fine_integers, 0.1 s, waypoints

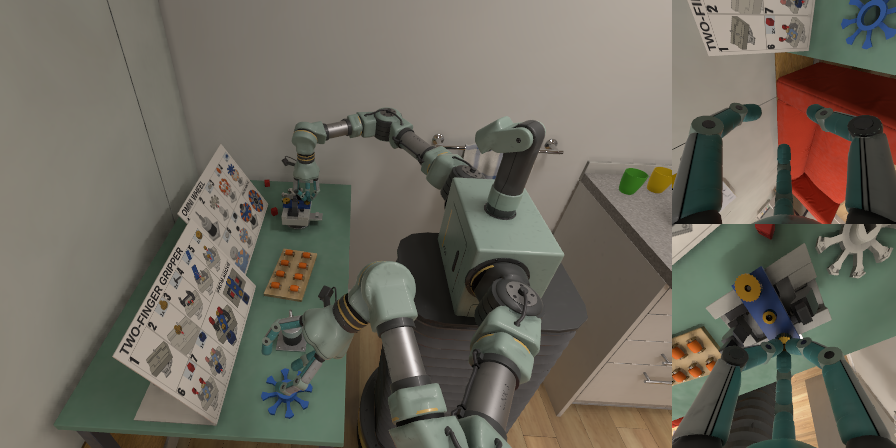R 513 -432 923, 0 0 -100, -84 -54 0, 5, tips 0 -10 146, 9 5 147, -9 5 147. L 458 342 1100, 68 20 -70, -55 -50 -67, 59, tips 0 38 146, 32 -19 147, -32 -19 147. Base. Camera 360 703 1711, 3 -78 -62, -100 -6 3
51258,-43168,92290,27512,-15107,8,464,0,-1000,14638,917,549,14710,-895,504,14661,45810,34213,109989,-22188,11449,-7564,5903,0,3769,14643,3244,-1864,14659,-3246,-1867,14660,0,0,0

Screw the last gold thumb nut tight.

51160,-43132,92288,30702,-6537,4,439,0,-1003,14635,950,553,14705,-947,559,14732,45788,34230,109991,-22189,11445,-7572,5953,0,3736,14636,3282,-1873,14666,-3284,-1876,14666,19,36,-10
